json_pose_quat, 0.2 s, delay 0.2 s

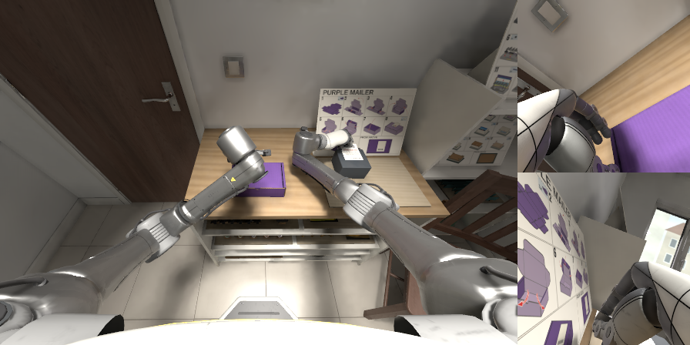R 765 -383 913, 29 -62 -73, -2 -76 64, 0, tips 18 45 131, 18 57 133, 7 47 76, -11 44 68. L 595 80 961, 2 9 -100, -98 -19 -4, 35, tips 14 -25 134, 25 -76 135, 6 -77 135, -11 -77 131. Base. Head 0 50. Camera 134 -1 1471, 64 0 -77, 0 -100 0
{"right": {"position": [0.765, -0.383, 0.913], "rotation": [0.341, 0.928, 0.042, 0.142], "gripper": 0.000, "thumb": [0.018, 0.045, 0.131], "index": [0.018, 0.057, 0.133], "middle": [0.007, 0.047, 0.076], "ring": [-0.011, 0.044, 0.068]}, "left": {"position": [0.595, 0.080, 0.961], "rotation": [0.042, -0.770, 0.637, 0.022], "gripper": 0.035, "thumb": [0.014, -0.025, 0.134], "index": [0.025, -0.076, 0.135], "middle": [0.006, -0.077, 0.135], "ring": [-0.011, -0.077, 0.131]}, "base": [0.000, 0.000, 0.000], "head": [0.002, 0.871]}

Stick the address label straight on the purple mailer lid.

{"right": {"position": [0.764, -0.378, 0.916], "rotation": [0.341, 0.928, 0.043, 0.143], "thumb": [0.022, 0.078, 0.112], "index": [0.026, 0.024, 0.112], "middle": [0.007, 0.047, 0.072], "ring": [-0.011, 0.045, 0.063]}, "left": {"position": [0.596, 0.080, 0.961], "middle": [0.006, -0.076, 0.135]}, "head": [0.005, 0.870]}
